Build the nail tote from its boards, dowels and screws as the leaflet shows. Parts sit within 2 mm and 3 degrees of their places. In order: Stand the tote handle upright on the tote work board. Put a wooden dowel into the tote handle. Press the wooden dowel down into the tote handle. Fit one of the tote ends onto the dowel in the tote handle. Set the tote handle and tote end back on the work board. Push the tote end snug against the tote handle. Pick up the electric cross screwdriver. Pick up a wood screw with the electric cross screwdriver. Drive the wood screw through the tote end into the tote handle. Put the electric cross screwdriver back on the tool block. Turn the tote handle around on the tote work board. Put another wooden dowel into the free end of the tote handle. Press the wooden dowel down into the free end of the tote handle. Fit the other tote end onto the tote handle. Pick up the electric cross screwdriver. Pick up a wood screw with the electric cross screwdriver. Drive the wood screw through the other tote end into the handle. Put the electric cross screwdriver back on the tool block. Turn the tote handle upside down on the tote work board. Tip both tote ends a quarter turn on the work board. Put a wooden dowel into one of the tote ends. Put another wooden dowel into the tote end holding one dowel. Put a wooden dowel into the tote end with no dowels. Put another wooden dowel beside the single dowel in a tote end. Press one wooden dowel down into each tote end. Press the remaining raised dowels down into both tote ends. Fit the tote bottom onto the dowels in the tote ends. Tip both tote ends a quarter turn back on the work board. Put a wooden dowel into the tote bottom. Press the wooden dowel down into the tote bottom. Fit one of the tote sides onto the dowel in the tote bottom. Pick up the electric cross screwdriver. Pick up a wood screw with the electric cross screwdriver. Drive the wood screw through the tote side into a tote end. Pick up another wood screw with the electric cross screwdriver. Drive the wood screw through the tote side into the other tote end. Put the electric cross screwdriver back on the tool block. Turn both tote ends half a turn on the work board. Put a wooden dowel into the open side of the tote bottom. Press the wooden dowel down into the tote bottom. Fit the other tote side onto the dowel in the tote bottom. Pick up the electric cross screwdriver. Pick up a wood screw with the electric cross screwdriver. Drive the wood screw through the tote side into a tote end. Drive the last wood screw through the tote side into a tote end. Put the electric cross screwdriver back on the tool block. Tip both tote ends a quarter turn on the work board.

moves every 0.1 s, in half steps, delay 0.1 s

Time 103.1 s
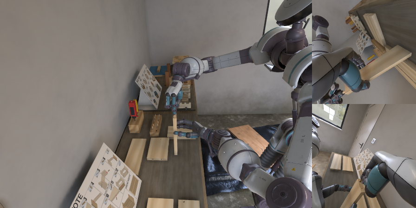C529 R512641481489593466447466423000t530554600i526559653m508555593e588629614 L515672482401497511489496401048t520478653i529409655m505409654e589640343

R497542500
R496544502i500498499
R496544502i499499500
R494546501
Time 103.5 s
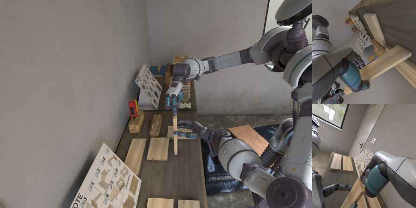C529 R513642481489593466447465423000t530554600i526558653m508555593e589630614 L516672482401497511489496401048t520478653i529409655m505409654e589640343

R494546501
R494548501i500499499
R494548501
R494548501
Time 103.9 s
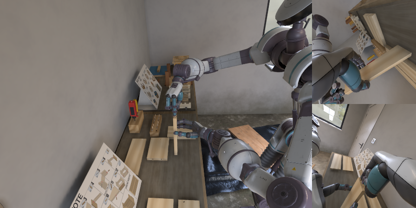C529 R513643481489593465447465423000t529554600i526559653m508555593e590630614 L515672482401497511489496401048t520478653i529409655m505409654e589640343

R494550501i499501500
Ri499500500
hold
Ri499501500
Ri499500500
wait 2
R493522499501500498500i500499500
R496536499504500498500
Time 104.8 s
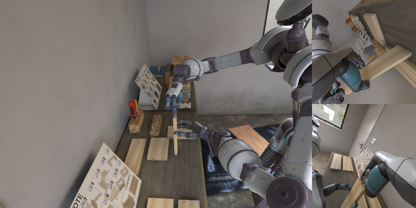C529 R513643482489593465447465423000t530554600i526560654m508555593e590630614 L515672482401497511489496401048t520478653i529409655m505409654e589640343

R494532498
R498520499
R498502499i500498499
R498486499504500498500
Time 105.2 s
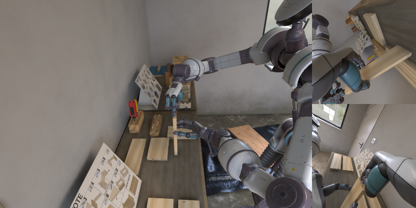C529 R513643482489593466447465423000t530554600i526560654m508555593e589630614 L515672482401497511489496401048t520478653i529409655m505409654e589640343

R496466499i500497499
R497452500i500499500
R500460500i500500501
R501476498i500501500
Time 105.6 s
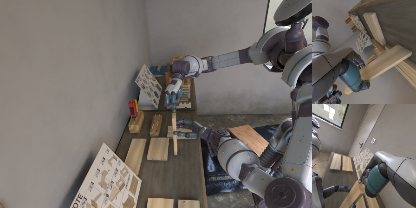C529 R512637482490594467446467422000t530554600i526558653m508555593e587627614 L515672483401497511489496401048t521478653i529409655m505409654e589640343

R500492500
L500510500
Ri500502501
hold
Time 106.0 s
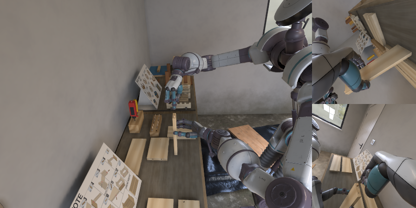C529 R512633482490594467447467422000t529554600i526559653m508555593e586625614 L515672483401497511489495401048t521478653i529409655m505409654e589640343

Ri500501500
hold
hold
R498508499i499501501
